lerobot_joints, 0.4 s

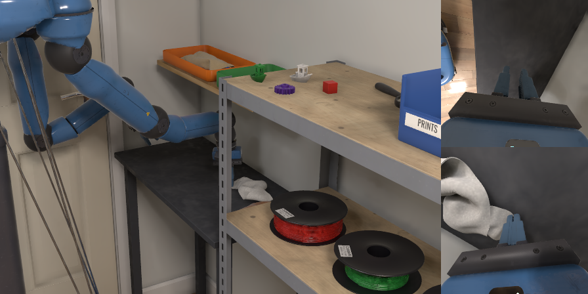R joints -18 40 43 -4 -80 -35, 643 -54 13, 7 -5 -100, -80 59 -9, 2. L joints -1 -5 124 0 -94 -89, 476 213 116, 42 0 -91, 91 1 42, 23. Torso joints 657. Base. Camera -367 -1725 899, 47 81 -36, 86 -50 0
{"right_j1.pos": -17.5, "right_j2.pos": 40.3, "right_j3.pos": 43.1, "right_j4.pos": -4.2, "right_j5.pos": -80.3, "right_j6.pos": -35.5, "right_grip.pos": 2, "left_j1.pos": -0.6, "left_j2.pos": -4.8, "left_j3.pos": 123.8, "left_j4.pos": -0.4, "left_j5.pos": -93.9, "left_j6.pos": -89.1, "left_grip.pos": 24, "t1.pos": 657.3, "forward.pos": 0.0, "left.pos": 0.0, "turn_left.pos": 0.0}

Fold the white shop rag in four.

{"right_j1.pos": -17.6, "right_j2.pos": 40.9, "right_j3.pos": 41.5, "right_j4.pos": -4.8, "right_j5.pos": -79.5, "right_j6.pos": -35.3, "right_grip.pos": 4, "left_j1.pos": -0.7, "left_j2.pos": -4.7, "left_j3.pos": 123.7, "left_j4.pos": -0.5, "left_j5.pos": -93.9, "left_j6.pos": -89.0, "left_grip.pos": 24, "t1.pos": 657.1, "forward.pos": 0.1, "left.pos": -0.1, "turn_left.pos": 0.0}
